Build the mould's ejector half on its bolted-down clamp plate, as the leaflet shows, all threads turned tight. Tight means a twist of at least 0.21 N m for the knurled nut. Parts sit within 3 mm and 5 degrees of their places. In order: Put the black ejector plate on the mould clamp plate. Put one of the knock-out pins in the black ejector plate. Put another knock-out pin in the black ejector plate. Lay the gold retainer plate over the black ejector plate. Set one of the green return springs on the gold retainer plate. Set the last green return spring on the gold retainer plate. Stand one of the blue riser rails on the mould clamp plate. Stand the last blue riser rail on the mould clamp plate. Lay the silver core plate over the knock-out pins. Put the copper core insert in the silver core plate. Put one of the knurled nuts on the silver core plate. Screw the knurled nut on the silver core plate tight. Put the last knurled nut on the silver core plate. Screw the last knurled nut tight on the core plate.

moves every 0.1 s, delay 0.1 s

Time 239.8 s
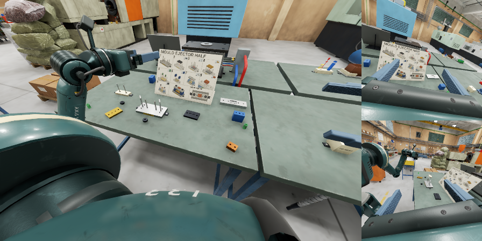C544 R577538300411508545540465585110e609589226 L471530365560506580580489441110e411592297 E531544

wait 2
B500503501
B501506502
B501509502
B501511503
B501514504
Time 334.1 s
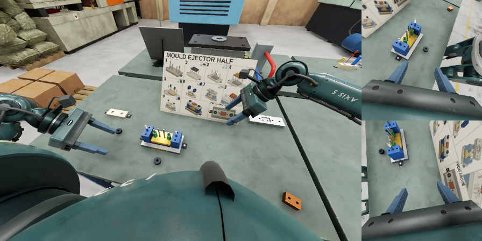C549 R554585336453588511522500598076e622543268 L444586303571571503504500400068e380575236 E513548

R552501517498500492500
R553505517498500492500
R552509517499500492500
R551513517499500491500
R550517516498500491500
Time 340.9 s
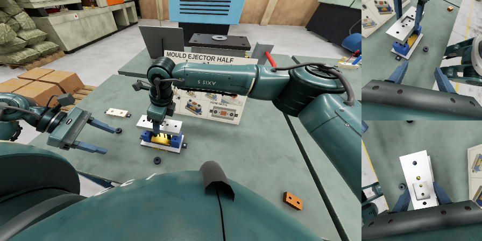C549 R482590324484599505523499597056e563535300 L444585303571571503504500400068e380575236 E513548

hold
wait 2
R500504500
R500509500
R500511500500501501500
R500510500
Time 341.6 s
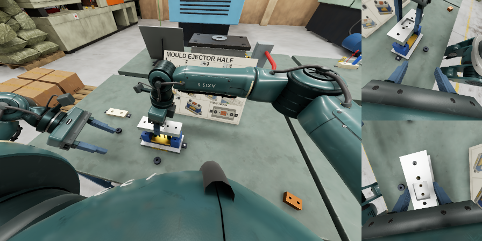C549 R482593324484599505523499597056e563537300 L444585303571571503504500400068e380575236 E513548

R500507500500500500500
R500505500
hold
R500500500
hold
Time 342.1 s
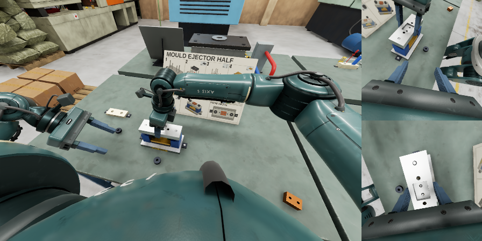C549 R482597325484599505523499597056e563538301 L444585303571571503504500400068e380575236 E513548

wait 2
R500503500
R500508499
R500508499
R500505500
R500502500
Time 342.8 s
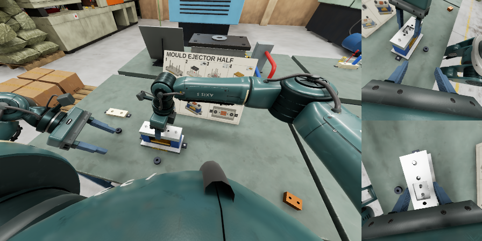C549 R482600324484599505523499597056e563540300 L444585303571571503504500400068e380575236 E513548

hold
hold
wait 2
R500501500500500500512
hold
hold
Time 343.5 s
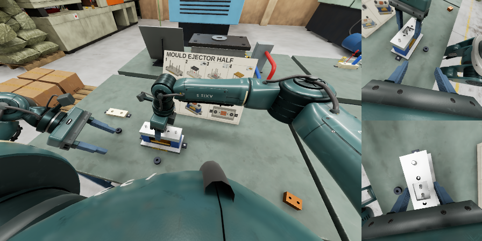C549 R482600325484599505523499597068e563541301 L444585303571571503504500400068e380575236 E513548

hold
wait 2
R503486500
R508471500 L502500500500500500484
R519467501501504502500 L515501499500502500500
R530469504503508506500 L529502499500504500500
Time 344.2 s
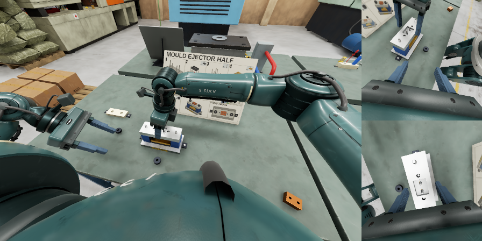C549 R484592325483598506524499597068e568535300 L445585303571571503504500400059e380574238 E513548

R540473508504511508500 L542503500500505500500
R544477510504512509500 L549504500500506500500e488475538
R536483509503510508500 L541503499500505500500e489471537
R527488506502508506500 L530502499501504500500e492473532
R523490505501507504500 L526502499501503499500
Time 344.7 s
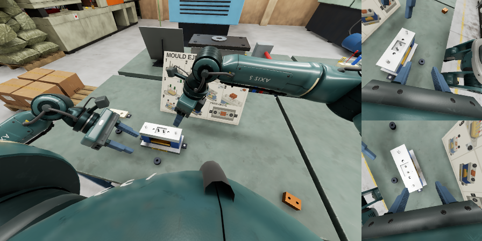C549 R504580329471594517543497590068e593533293 L467588303570571496494500400052e374562256 E513548

R522490505502506504500 L526501500500503499500
R519492504502505504500 L521501500e500471530
R515493503501504503500 L515501500500502500500e504496519
R512494503501504502500 L514501500e508518514
R512495503502504502500 L514501501500502500500
